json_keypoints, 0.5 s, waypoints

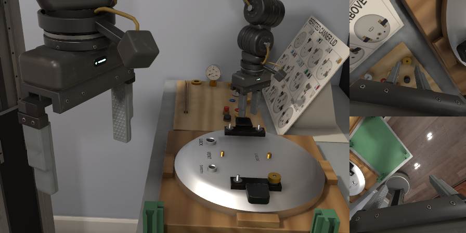R 503 -329 335, 0 0 -100, 0 -100 0, 110. L 411 439 60, 0 0 -100, -40 -92 0, 37. Base. Camera 777 -625 567, -45 78 -43, 86 50 2
{"right": {"points": [502.7, -329.1, 455.2, 502.6, -264.0, 335.2, 502.6, -394.0, 335.2]}, "left": {"points": [411.4, 438.7, 180.4, 399.7, 412.4, 60.5, 422.4, 464.9, 60.4]}, "base": [0.0, 0.0, 0.000]}

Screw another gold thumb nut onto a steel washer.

{"right": {"points": [502.4, -329.1, 455.3, 502.3, -264.1, 335.3, 502.3, -394.1, 335.3]}, "left": {"points": [415.2, 438.9, 147.6, 403.8, 412.7, 27.6, 426.6, 465.2, 27.6]}, "base": [0.1, 0.1, 0.000]}
